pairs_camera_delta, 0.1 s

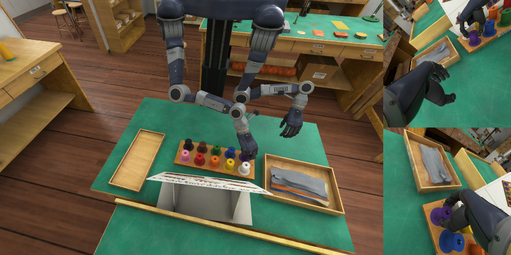R 281 128 893, 3 64 77, 49 66 -57, 31, tips 15 23 124, 24 69 125, 7 69 125, -10 43 56, -22 42 51. L 491 15 952, -12 61 78, 22 -75 62, 47, tips 15 -16 124, 21 -78 125, 4 -78 125, -13 -78 122, -28 -80 109. Base. Camera 836, 0 -64 -77

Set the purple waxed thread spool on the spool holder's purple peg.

R: position x=+0 y=+0 z=+1 grip=-15 thumb thumb_x=+1 thumb_y=+8 thumb_z=-2 index index_x=-1 index_y=-5 index_z=-1 middle middle_x=+0 middle_y=-3 middle_z=-1 ring ring_x=+0 ring_y=+0 ring_z=+0 little little_x=+1 little_y=-1 little_z=+0 | L: position x=+0 y=+0 z=+0 grip=-1 thumb thumb_x=+0 thumb_y=+0 thumb_z=+0 index index_x=+0 index_y=+0 index_z=+0 ring ring_x=+0 ring_y=+0 ring_z=+0 little little_x=+0 little_y=+0 little_z=+0 | base forward=+0 left=+0 turn_left=+0.0
